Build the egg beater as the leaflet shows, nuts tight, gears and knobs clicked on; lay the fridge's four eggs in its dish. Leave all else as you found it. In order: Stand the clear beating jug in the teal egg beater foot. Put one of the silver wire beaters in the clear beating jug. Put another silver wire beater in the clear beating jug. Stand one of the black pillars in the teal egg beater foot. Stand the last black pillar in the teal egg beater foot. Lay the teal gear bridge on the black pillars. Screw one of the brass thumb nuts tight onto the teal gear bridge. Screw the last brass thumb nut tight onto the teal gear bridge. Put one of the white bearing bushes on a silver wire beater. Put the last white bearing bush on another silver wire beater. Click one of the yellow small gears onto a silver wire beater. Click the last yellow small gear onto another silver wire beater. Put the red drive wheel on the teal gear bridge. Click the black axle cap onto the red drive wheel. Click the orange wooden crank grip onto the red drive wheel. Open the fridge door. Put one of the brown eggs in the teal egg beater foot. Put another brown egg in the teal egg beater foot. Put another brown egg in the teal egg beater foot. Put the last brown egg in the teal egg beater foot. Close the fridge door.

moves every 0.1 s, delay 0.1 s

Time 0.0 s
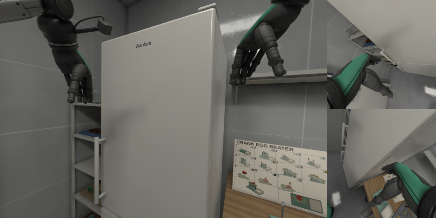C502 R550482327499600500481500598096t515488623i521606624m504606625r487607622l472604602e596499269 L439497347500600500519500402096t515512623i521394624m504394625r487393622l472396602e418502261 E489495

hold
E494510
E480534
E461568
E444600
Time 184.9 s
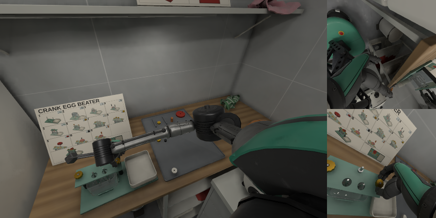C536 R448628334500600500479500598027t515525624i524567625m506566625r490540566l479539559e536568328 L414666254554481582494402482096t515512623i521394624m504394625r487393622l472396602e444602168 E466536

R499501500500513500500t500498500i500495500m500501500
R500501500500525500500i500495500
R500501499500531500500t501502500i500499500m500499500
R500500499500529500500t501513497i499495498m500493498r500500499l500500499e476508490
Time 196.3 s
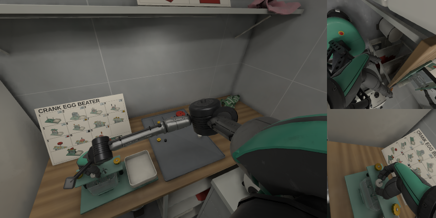C536 R429630320500600500409500542032t515522624i524569625m507570625r490542557l478541552e533563330 L414667254554481582494402482096t515512623i521394624m504394625r487393622l472396602e444602168 E466536

Rt500501500r500499507l501498504
Rt500503500r500499505l500499504
Rr500499503
Rt500502500i500501500r500500502
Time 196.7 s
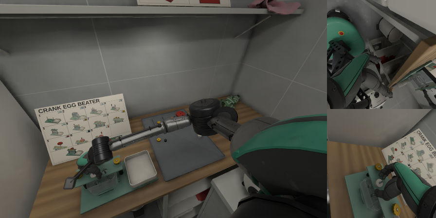C536 R429630319500600500409500542040t515518624i523576625m507572625r490541563l479539556e533564330 L414666254554481582494402482096t515512623i521394624m504394625r487393622l472396602e444602168 E466536

Rt500504500i501500500m500499500r500500501
R500499500t501511498i500495500m500495499r500500499l501501499
R500488500t502523494i499489498m499489497r500500497l501501498
R500475501t502526492i499486498m499488496r500500498
R501463502500503500500t501512496i499493498m500495498
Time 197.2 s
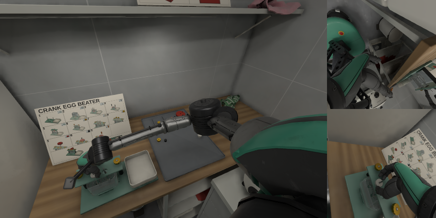C536 R429628319500600500409500542022t516532622i523570625m506567624r490540564l479539558e533563330 L414667254554481582494402482096t515512623i521394624m504394625r487393622l472396602e444602168 E466536

R506461503500506500500t499489503i501504501m500506502r500500501l500500501e505482507
R522475512500508500500t498476507i501510503m501512504r500500502l500500502
R539495522500510499500t498478505i501509502m500510503
R548507528500511500500m500506501
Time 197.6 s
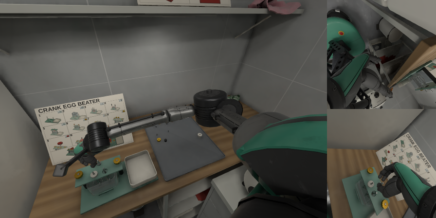C536 R433614322499600500413499548021t516533622i523569625m506568624r490540565l479539558e538557333 L415666254554481582494402482096t515512623i521394624m504394625r487393622l472396602e445602168 E466536

R550511529500511500500r500500501l500500501
R550511529500511500500e545495496
R549511528500511499500e543493494
R549510528500511499500e542493491
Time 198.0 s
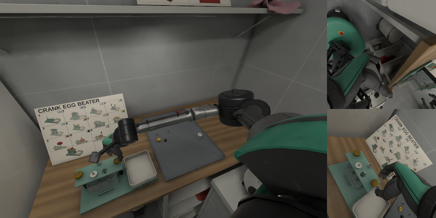C536 R453618333499600500421499562038t514520624i524573625m506574625r490540566l479539559e556556332 L414666253554481582494402482096t515512623i521394624m504394625r487393622l472396602e444602168 E466536

R549511528500511499500e540493489
R549511528500511500500e538493487
R549511528500511500500e536492486
R549511528500511500500e533491485
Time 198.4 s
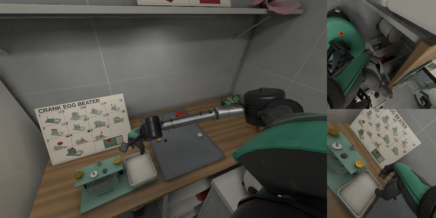C536 R471622344500600500431500572038t514520624i524573625m506574625r490540566l479539560e574553328 L414666254554481582494402482096t515512623i521394624m504394625r487393622l472396602e444602168 E466536

R549511528500511500500e530491484
R549511528500511499500e527491484
R549510528500511499500e523490485
R548510528500511500500
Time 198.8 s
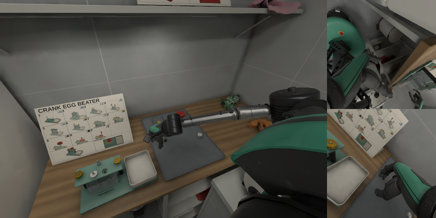C536 R494627357500600500445500583038t514520624i524573625m506574625r490540566l479539560e587549321 L414666254554481582494402482096t515512623i521394624m504394625r487393622l472396602e444602168 E466536

R549511528500511500500
R549511528500511500500
R549510528500511500500
R549511528500511500500
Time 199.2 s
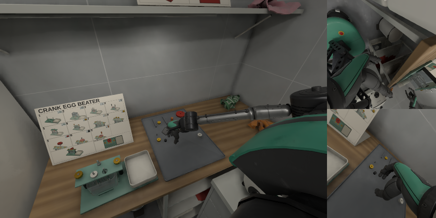C536 R514632369500600500459500591038t514520624i524573625m506574625r490540566l479539560e595546315 L414666254554481582494402482096t515512623i521394624m504394625r487393622l472396602e444602168 E466536

R549511528500511499500
R549510528500511499500
R548510528500511500500
R548510528501511500500
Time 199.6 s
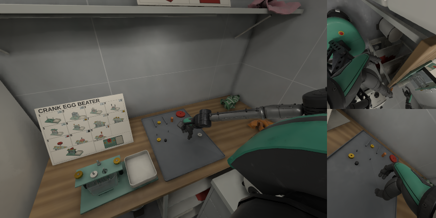C536 R535636381500600500474500597038t514520624i524573625m506574625r490540566l479539560e598544312 L414666254554481582494402482096t515512623i521394624m504394625r487393622l472396602e444602168 E466536

R545510526501510500500
R538508522500508500500
R529506516500506499500
R516503509500504499500
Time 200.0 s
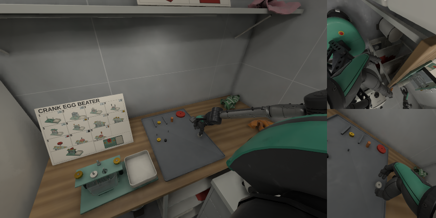C536 R553641392499600500488500599038t514520624i524573625m506574625r490540566l479539560e599544311 L414666254554481582494402482096t515512623i521394624m504394625r487393622l472396602e444602168 E466536

hold
R500499500
hold
hold
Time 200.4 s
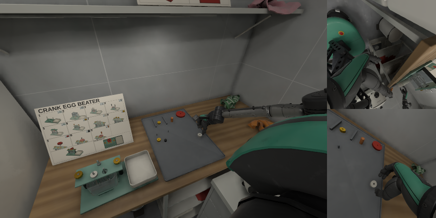C536 R557642394500600500491500600038t514520624i524573625m506574625r490540566l479539560e598544312 L414666254554481582494402482096t515512623i521394624m504394625r487393622l472396602e444602168 E466536

R500500500
R500502500
R498510501
R497519502
R497525502
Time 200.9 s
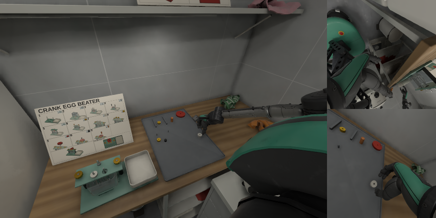C536 R557643394500600500491500600038t514520624i524573625m506574625r490540566l479539560e598545312 L414666254554481582494402482096t515512623i521394624m504394625r487393622l472396602e444602168 E466536

R499524501t501503500i500498500m500498500
R500516500t501505500i500495500m500495500
R500507500e495501505
R500502500t500504500i500495500m500495500e498498502
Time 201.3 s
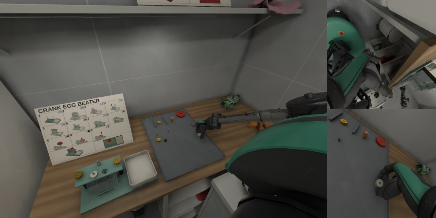C536 R556652395500600499491501600034t515523624i524571625m506572625r490540566l479539560e594550315 L414666253554481582494402482096t515512623i521394624m504394625r487393622l472396602e444602168 E466536

Rt500503500i500495500m500495500
R500502499t500503500i500495500m500495500
Rt500503500i500495500m500495500
Rt500503500i500495500m500495500
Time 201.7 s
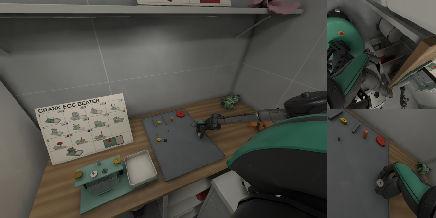C536 R557653395500600500491500600023t515527624i524565625m506565625r490540566l479539560e594550316 L414666254554481582494402482096t515512623i521394624m504394625r487393622l472396602e444602168 E466536

Rt500499500i500495500m500501500
R500500500i500497500
Rt500506499m500497499r500500499
R500499500t501511498i499498499m500494499r500500497l500500497
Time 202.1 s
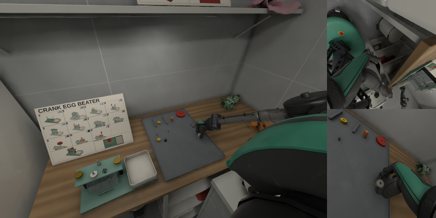C536 R556653395500600500491500600022t515526624i524560626m506564625r490540566l479539560e593550316 L414666254554481582494402482096t515512623i521394624m504394625r487393622l472396602e444602168 E466536

R497489498t501509498i499499499m500496499
R490480495t501508498i499497498m500496498r500500497l501500497
R475479486t500509498m500495498r500500497l501501498
R462484477t500509498i499495499m500494498r500500497l501501498
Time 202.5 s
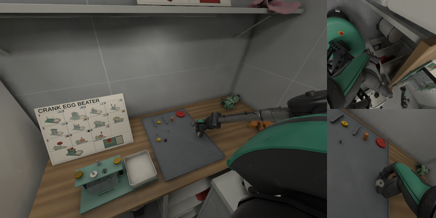C536 R555650394500600500491500600019t516528624i523561625m506563626r490540563l478539557e595548314 L414666253554481582494402482096t515512623i521394624m504394625r487393622l472396602e444602168 E466536

R455486473t500510498r500500497l500500498
R454487473t501512497i499495499m500493498r500500497l500500498
R453488473t501514496i499494498m499493497l500500498
R453488473r500501498l500501498
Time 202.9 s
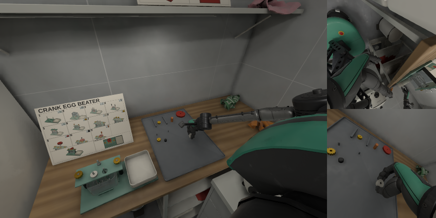C536 R538643384500600500491500600018t516528624i523561625m507563626r491540559l479540554e596547314 L414666254554481582494402482096t515512623i521394624m504394625r487393622l472396602e444602168 E466536

R453487473l500501498
R454487473m500493497r499501498e485504512
R454487472e482506513
R453487473e480510513
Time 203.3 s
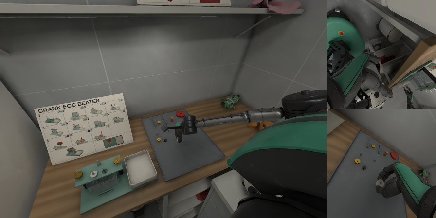C536 R521638373500600500491500600018t516529624i523561625m506563625r491541558l478541552e591549318 L414666254554481582494402482096t515512623i521394624m504394625r487393622l472396602e444602168 E466536

R453488473500500500500t500513496r500502499l500501499e476512514
R454488473e473511515
R454487473
R453487472
